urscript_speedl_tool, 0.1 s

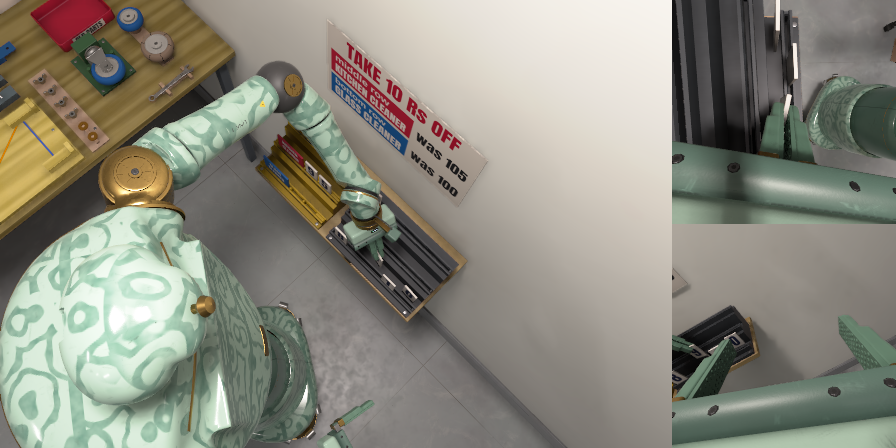R 96 1152 -70, 80 29 52, 49 18 -85, 110. L 103 1261 325, 23 89 -40, -87 0 -49, 4. Base. Camera 1373, 0 95 30, 100 0 0

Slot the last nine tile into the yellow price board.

speedl(in_tool([0.000, 0.000, 0.000, 0.00, 0.00, 0.00]), a=5) # right
rq_move(0) # right
speedl(in_tool([-0.061, 0.040, -0.159, 0.07, -0.01, -0.12]), a=5) # left
rq_move(255) # left
set_base([0.000, 0.000, 0.00])
